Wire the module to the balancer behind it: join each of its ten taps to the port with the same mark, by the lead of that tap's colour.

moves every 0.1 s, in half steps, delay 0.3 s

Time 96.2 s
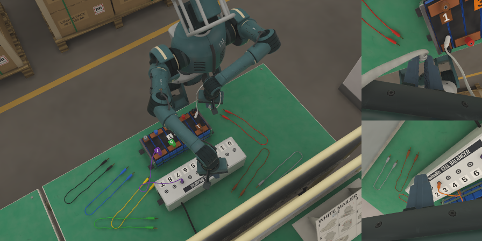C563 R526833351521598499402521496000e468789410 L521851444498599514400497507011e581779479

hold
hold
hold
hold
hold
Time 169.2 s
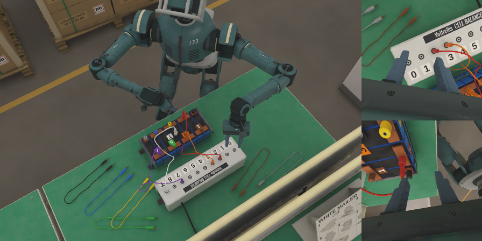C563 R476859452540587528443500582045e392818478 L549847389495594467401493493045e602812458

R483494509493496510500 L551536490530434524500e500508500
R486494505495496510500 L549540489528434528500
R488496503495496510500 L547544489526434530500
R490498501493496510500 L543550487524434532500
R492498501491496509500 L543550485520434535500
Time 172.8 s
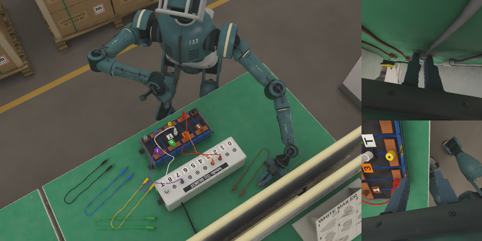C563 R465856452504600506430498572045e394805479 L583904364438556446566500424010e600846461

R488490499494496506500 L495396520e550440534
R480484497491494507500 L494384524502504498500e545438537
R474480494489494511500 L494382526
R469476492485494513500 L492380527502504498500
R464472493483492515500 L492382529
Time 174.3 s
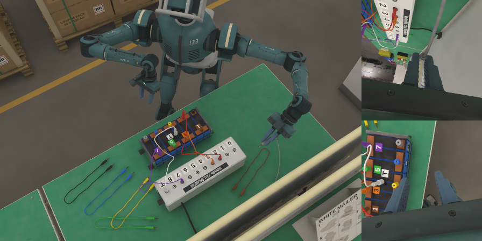C563 R444839446478593470419500559045e386792491 L575825390439564454559499419011e620818484

R469472492481492511500 L457434589502512496500
R467470492481492513500 L449450597502514496500
R469470492483492511500 L441474602502514498500
R470472494483492511500 L434494606504514498500
R474476494485494509500 L432502605504516498500
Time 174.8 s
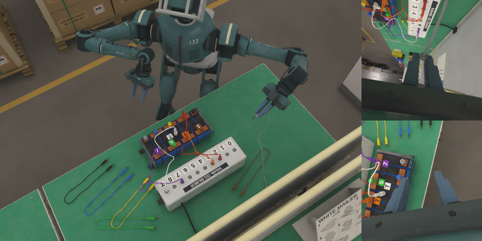C563 R436832444471584454415500553045e381790498 L565804412437567461552499414011e621816486

R478480494487496507500 L430504603502516498500
R484484495490496505500 L430504603502516498500
R486486497492496503500 L428502605502518498500
R490490497494496504500 L426504603502522498500
R492494497 L425506599504526498500
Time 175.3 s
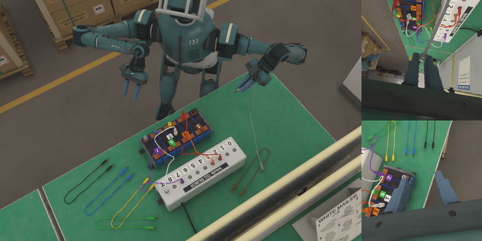C563 R429825442468574441412500547045e376790504 L548802440435570471540499409011e623817492

L430518581504540500500
L438536556502554500500e490494477
L450568522502558502500e497504490
L462598497502554502500e498512496
L471614484502548502500
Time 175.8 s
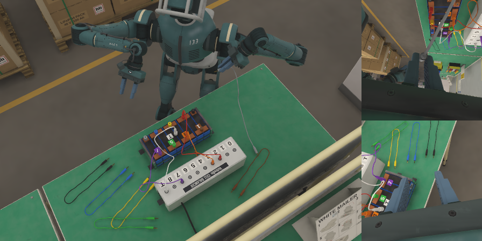C563 R427823442468571437411500545045e375790506 L529805465431572490514500401011e621814486

L475614480500544500500
R500500500 L477612478500540500500
L480604476500538500500
L485580483500530500500
L491552487500518500500
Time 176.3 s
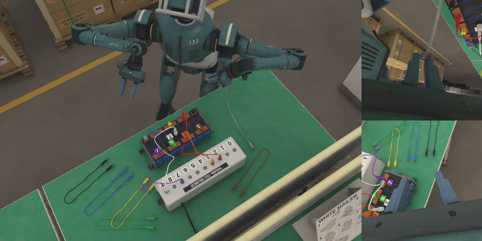C563 R427823442468571437411500546045e375790505 L519833464434571524467501405011e619819481

R500500500498500500500 L496524494498508500500
hold
hold
hold
hold
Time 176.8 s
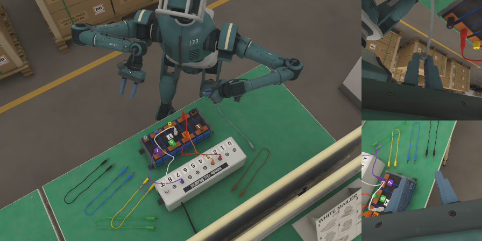C563 R427823442468571437411500546045e375791506 L516849460440571536450501414011e615822474

hold
hold
R519516483498496502500 L500492524498520496500e491492481
R541532465496490502500 L498488552494544494500e479492462
R554546450494486502500 L499504568491562489500e462496443
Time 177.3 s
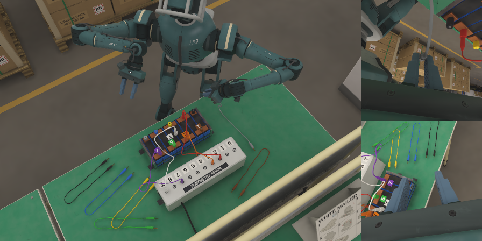C563 R427823442468571437411500546045e375791506 L516848460440571536450501413011e615822474

R560552444492484501500e536512446 L498526578489572487500e447502430
R564560442490484501500 L495542574487578487500
R562564446490484499500 L489548563487576489500
R549560457494486500500 L485538543488560493500
R536548471496490500500 L484524525492542495500
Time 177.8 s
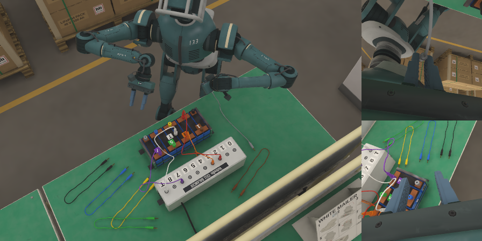C563 R441836429475566429406501534045e384794492 L516852478474580554411502455011e603821458

R521528485 L489510511496522498500
L496502502
hold
hold
B500500501
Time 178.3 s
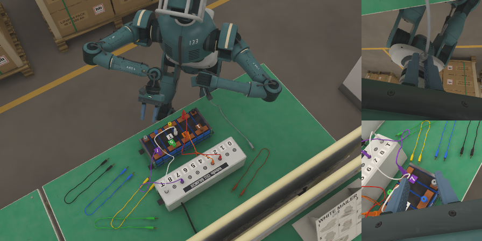C563 R450846422481564425404503527045e389799484 L513858484497584554401504488011e588823447

B500501506
B501502516
B502503528
R502500498 B503504539
B504506549
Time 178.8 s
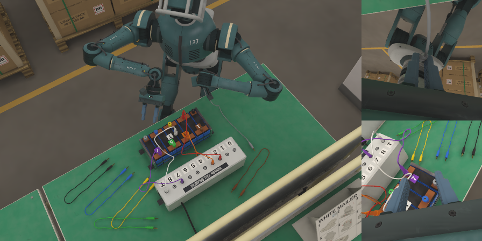C563 R452846421482564425403503525045e390799482 L514858485495584554401504485011e591823449

B504507557
B504507565
B504508571
B505509575
B505509577
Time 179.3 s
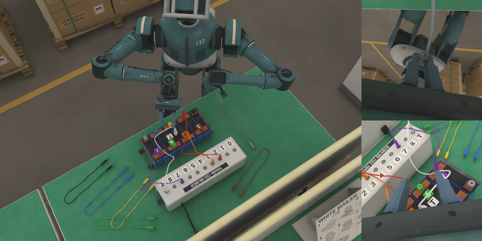C563 R479846412497564423400503506045e406799460 L527858486485584552406504466011e609823467

B505508577
B505508576
B505508572
B505508568
B504507561
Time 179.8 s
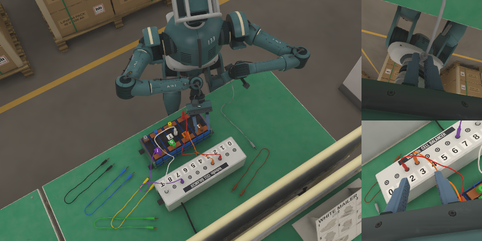C563 R520846409519564425403503477045e437799434 L545858494470584545420504441011e630823499

B504506553
B503505543
B502504533
B501503522
B501501511
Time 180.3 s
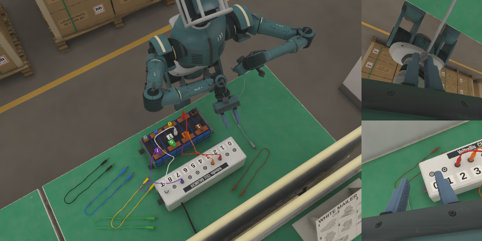C563 R552846415535564431410503456045e465799421 L557858503461584538435504425011e638823526

hold
hold
hold
hold
hold
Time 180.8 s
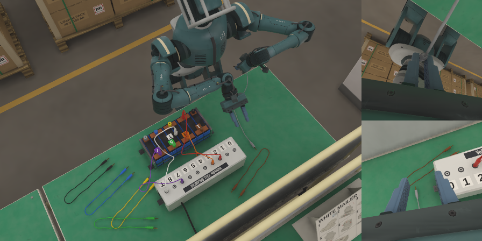C563 R557846417538564433412503453045e470799419 L559858505460584536438504422011e639823532

hold
R514526503500498500500 L500496494498498500500
R527554508498494500500 L499494490494496502500
R537576509498492500500 L499490486492494501500
R541588511498490500500 L499488484490492501500
R539596511498490498500 L501486482490492501500
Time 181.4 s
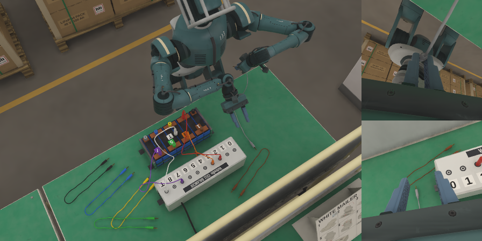C563 R560852418540563434413503451045e474802419 L559857504459585534439502421011e639823532

R535598511496490498500 L501486484492490503500
R533598510494494500500 L501486484494490502500
R531598510494500500500 L499488484498492502500
R528596502492504499500e553558518 L499492486502492502500
R525588492492504499500 L499494488504494500500
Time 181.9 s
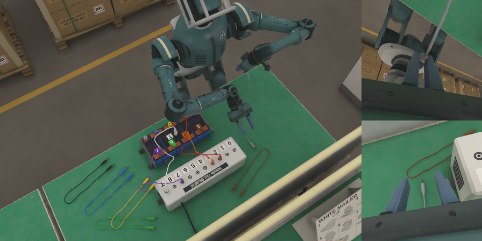C563 R571877421545561435417502444045e486818419 L559854500455586524446495416011e640821534

R519564485 L501496492502496500500
R511540485
R505518490 L500500500500498500500
L500500500
R500500500
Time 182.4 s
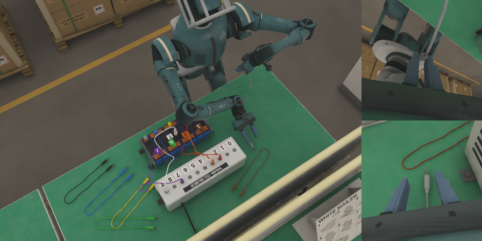C563 R577897419544558431416500446045e495831423 L559852497453586523450496414011e640821533

hold
R500502500500504500490
R501514492500514498500
R501528486498522498487
R499532488498520500500
R499528492500514500500
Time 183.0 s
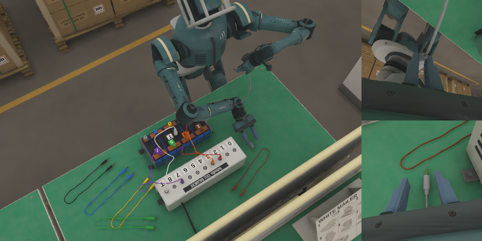C563 R577899419542558430415500448035e496833424 L559852497453586523450496413011e640821533

R498518496
R500512500
hold
hold
R500506500502500500473
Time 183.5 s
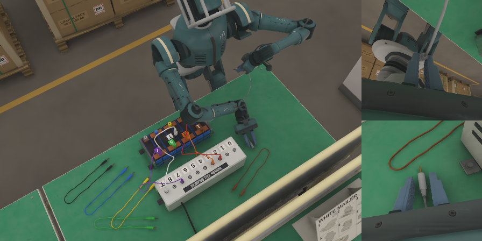C563 R577905416533557425408500460027e500838427 L559852497453586523450496413011e640821533

hold
R504506500502498500500
hold
hold
hold
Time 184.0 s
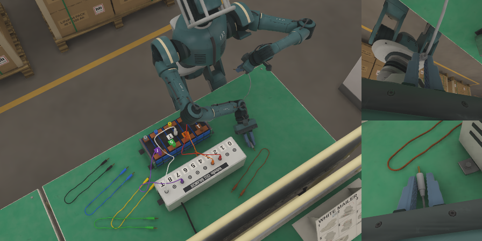C563 R576905416533557424408500460012e500838427 L559852497454586523450496413011e640821533

hold
hold
R502484502 L521490489504478500500
R502462506506500500500 L544478477506454500500
R503436512508502501500 L562468470508434503500
R505426520512504503500 L573462465508424503500
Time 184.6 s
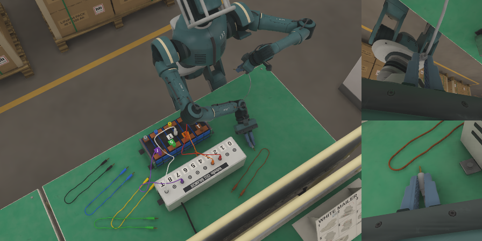C563 R577904416533557425409500460011e500837426 L561851496452585521456497410011e640820536

R508422527516506503500 L581460464508420503500
R508424533520508503500 L583460464508420505500
R507424539524508504500e510454501 L585462464508418505500
R507422541524510502500 L589464466506418504500e490484561
R507420541524510502500 L592464471506420504500
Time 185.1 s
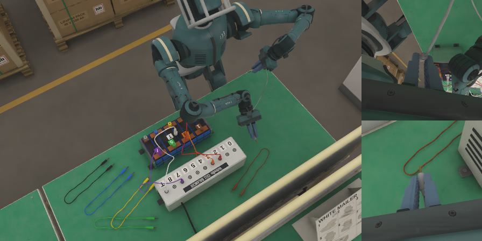C563 R578885422529567432407503464011e499827424 L581841487445583490524504403011e642818557

R507420541524510502500 L596466473508420503500
R505424538524512500500 L598472477510420503500
R505424538524512500500 L600474481510418503500
R505428538524512500500 L599478487514418503500
R505434536526514498500 L599482493516420505500
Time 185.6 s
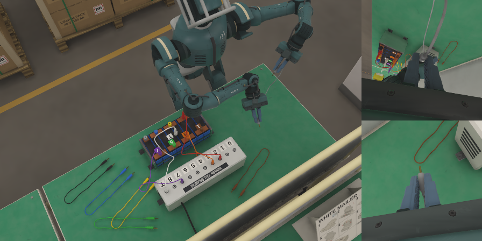C563 R580863433522582446404509475011e502816426 L607832480462583459584512447011e640816570

R508442533528514498500e513474511 L596488497520422507500
R508450531528514498500e507462511 L590494502522424508500
R506464525522512498500e505472508 L574498505520436507500
R505476518516510499500e506488506 L552500506514454507500
R503490510510506501500 L528500504508474505500
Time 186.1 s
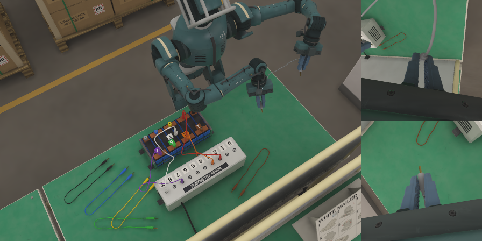C563 R582846443517592466401514490011e506808429 L633828478491589456596520521011e640813569

R502496502
hold
hold
hold
hold
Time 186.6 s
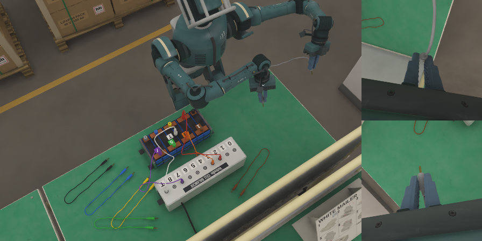C563 R582843445515595473401515496011e507806430 L641827479497592461587521544011e640813567

L498502500
R500502500 L498502498
hold
L500500500
hold
